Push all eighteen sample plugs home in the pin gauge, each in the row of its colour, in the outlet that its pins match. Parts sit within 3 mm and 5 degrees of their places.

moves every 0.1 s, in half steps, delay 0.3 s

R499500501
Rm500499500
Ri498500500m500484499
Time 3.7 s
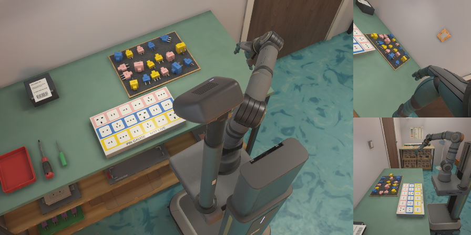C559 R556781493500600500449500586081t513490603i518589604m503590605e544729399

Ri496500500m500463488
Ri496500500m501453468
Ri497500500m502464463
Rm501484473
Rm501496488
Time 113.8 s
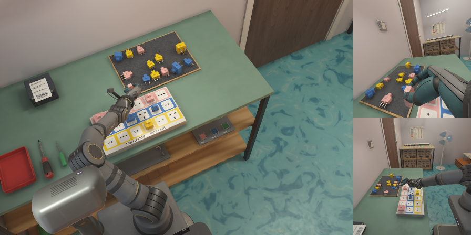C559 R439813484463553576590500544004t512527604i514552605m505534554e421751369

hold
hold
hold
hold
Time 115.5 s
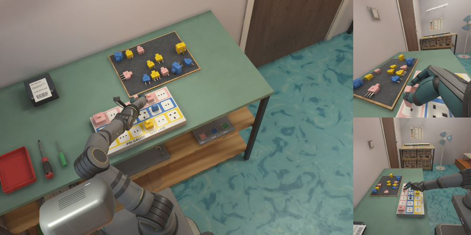C559 R443826480464559572591504542004t512527604i514552605m505534554e422756370

R503502500499500501500
R503506500
R503508500499502501500
R501510501
R500510500
R500510500
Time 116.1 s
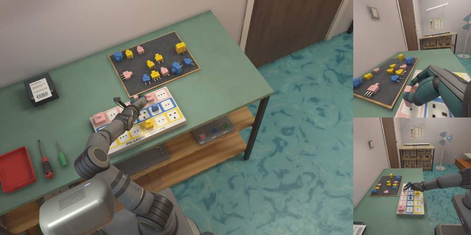C559 R443827480464559572591505542004t512527604i514552605m505534554e423756370

R500510500
R501510501
hold
hold
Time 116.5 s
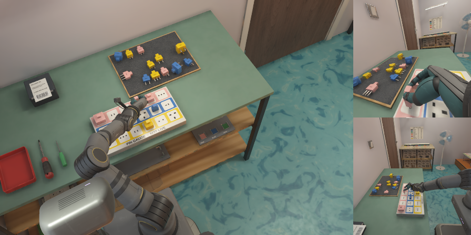C559 R443829480465560572591505541004t512527604i514552605m505534554e422757371

hold
R500510500
R497518500
R497524500
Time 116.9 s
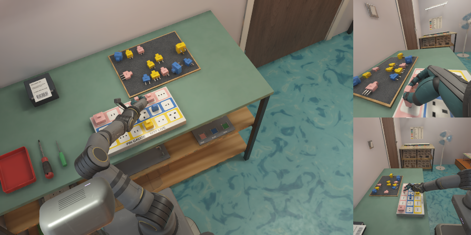C559 R443830480465559572591505541004t512527604i514552605m505534554e422758371

R497526500
R497526500
R497528500
R496530498
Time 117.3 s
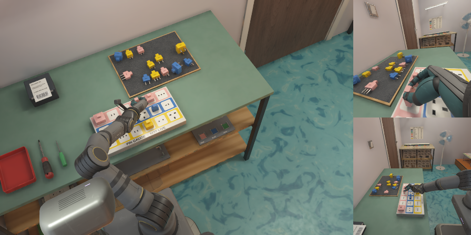C559 R443831480465559572591504541004t513527604i514552605m505534554e422758372

R496526501
R497514500
R499508501
R499500501
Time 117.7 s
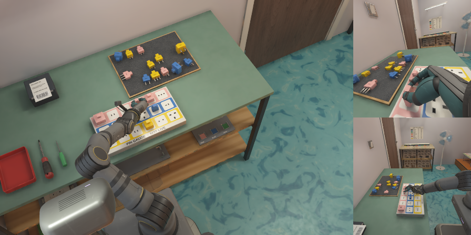C559 R443833480465558573591504541004t513527604i515552605m505534554e422760373

R499496501
R499494501
hold
hold
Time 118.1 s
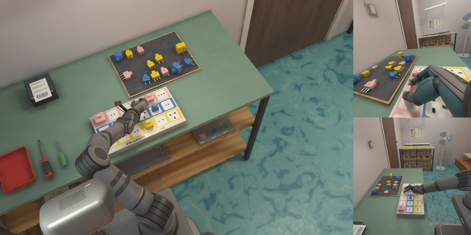C559 R443833480465559572591504541004t513527604i514552605m505534554e422759373

hold
Rt502510497i502490497
Rt501503499i501496499
Rt500499500i500501500
R501496501t500499500
R501488501t500498500i500501500
R500478503t500497500i500502500
